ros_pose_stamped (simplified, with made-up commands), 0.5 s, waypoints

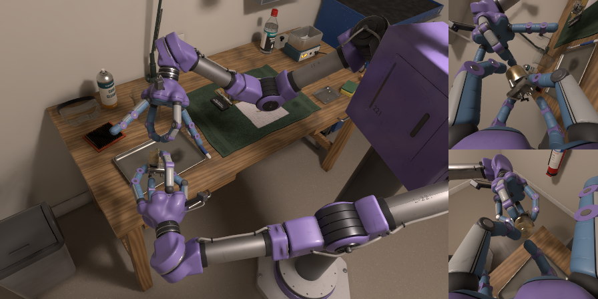R 706 -190 303, 28 71 -65, 47 -69 -55, 15, tips 0 -19 162, 141 0 162, 0 15 162, -146 0 158. L 727 -129 255, -4 -100 0, -95 4 -32, 38, tips 0 27 176, 60 0 179, -4 -31 179, -59 0 178. Camera 782 438 993, -27 -61 -75, -95 30 10
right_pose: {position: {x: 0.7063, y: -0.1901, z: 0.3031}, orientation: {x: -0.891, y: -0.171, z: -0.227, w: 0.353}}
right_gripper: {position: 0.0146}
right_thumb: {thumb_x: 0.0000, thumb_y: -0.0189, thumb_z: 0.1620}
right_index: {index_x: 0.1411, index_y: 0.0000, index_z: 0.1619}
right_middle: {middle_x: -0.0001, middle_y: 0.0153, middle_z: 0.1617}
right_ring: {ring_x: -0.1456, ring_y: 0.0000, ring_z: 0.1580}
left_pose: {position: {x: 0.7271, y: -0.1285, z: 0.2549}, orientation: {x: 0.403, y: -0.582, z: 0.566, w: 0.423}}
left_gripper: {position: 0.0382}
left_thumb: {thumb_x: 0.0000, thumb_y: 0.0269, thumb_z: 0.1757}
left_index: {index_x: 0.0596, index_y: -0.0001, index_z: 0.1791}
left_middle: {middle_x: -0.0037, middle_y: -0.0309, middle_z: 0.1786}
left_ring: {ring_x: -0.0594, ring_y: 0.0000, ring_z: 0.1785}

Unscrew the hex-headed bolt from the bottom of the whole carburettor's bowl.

right_pose: {position: {x: 0.7129, y: -0.1804, z: 0.2939}, orientation: {x: -0.891, y: -0.164, z: -0.211, w: 0.366}}
right_gripper: {position: 0.0153}
right_thumb: {thumb_x: 0.0000, thumb_y: -0.0175, thumb_z: 0.1630}
right_index: {index_x: 0.1457, index_y: 0.0000, index_z: 0.1577}
right_middle: {middle_x: -0.0001, middle_y: 0.0179, middle_z: 0.1626}
right_ring: {ring_x: -0.1468, ring_y: 0.0000, ring_z: 0.1571}
left_pose: {position: {x: 0.7271, y: -0.1285, z: 0.2551}, orientation: {x: 0.402, y: -0.582, z: 0.566, w: 0.424}}
left_gripper: {position: 0.0231}
left_thumb: {thumb_x: 0.0000, thumb_y: -0.0007, thumb_z: 0.1600}
left_index: {index_x: 0.0594, index_y: -0.0001, index_z: 0.1791}
left_middle: {middle_x: -0.0012, middle_y: 0.0211, middle_z: 0.1346}
left_ring: {ring_x: -0.0594, ring_y: 0.0000, ring_z: 0.1784}
